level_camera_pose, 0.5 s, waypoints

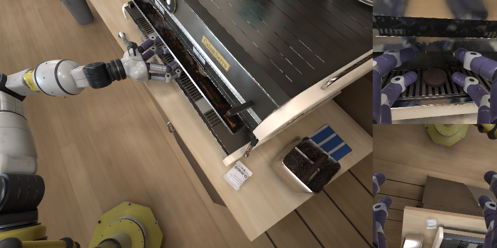R -176 473 -238, 1 100 1, -70 -1 72, 202, tips 29 -117 235, 29 116 235, -29 116 235, -29 -116 235. L -70 648 587, 89 17 43, 44 0 -90, 82, tips 29 54 235, 29 -54 235, -29 -53 235, -29 54 235. Camera 697, -3 93 36, 100 3 0
R456618190501600501430499572202t500500500i500500500m500500500r500500500 L482662397589517543544500410082t500500500i500500500m500500500r500500500

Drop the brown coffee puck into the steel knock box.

R456618190500600500431500572202 L483663397588517543544500410070t500489500i500511500m500511500r500489500
